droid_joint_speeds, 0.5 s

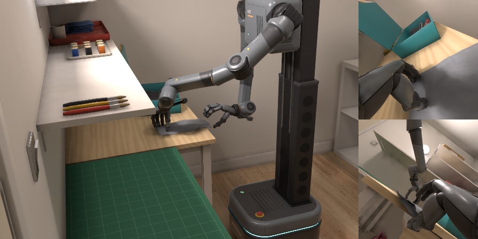R joints -10 20 -61 69 -119 -67 141, 359 -15 791, 84 9 -53, 53 5 85, 63, tips 17 7 124, 27 86 125, 6 87 125, -16 87 121. L joints 49 15 -57 52 83 -46 -53, 607 -21 798, 0 -3 -100, -21 98 -3, 55, tips 17 -11 123, 27 -82 125, 6 -82 125, -16 -82 121. Torso joints 757. Base. Camera 979 1785 1581, -22 -90 -38, -96 27 -6

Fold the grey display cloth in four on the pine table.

[0.08, -0.07, 0.02, -0.15, 0.00, 0.00, 0.07, 0.34, 0.000, 0.000, 0.000, 0.000, 0.000, 0.000, 0.000, 0.000, 0.000, 0.000, 0.000, 0.000, 0.00, 0.00, 0.00, 0.00, 0.00, 0.00, 0.00, 0.43, -0.001, 0.001, 0.002, 0.000, 0.000, 0.000, 0.000, 0.000, 0.000, 0.000, 0.000, 0.000, 0.000, 0.000, 0.000, 0.000]
